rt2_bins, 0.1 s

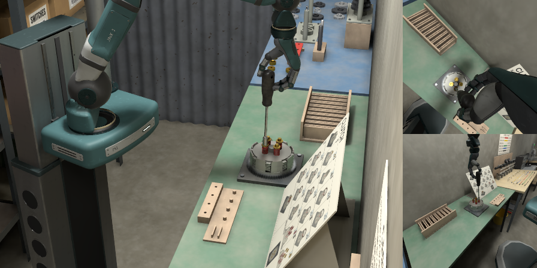R 438 292 297, -56 -22 -80, 75 29 -60, 38, tips 15 20 124, 24 74 125, 6 73 125. Base. Camera 1182 -1097 1041, -50 71 -50, 83 56 -2

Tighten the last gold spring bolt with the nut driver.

0 128 128 128 128 128 84 192 128 128 128 128 128 128 128 128 128 128 128 128
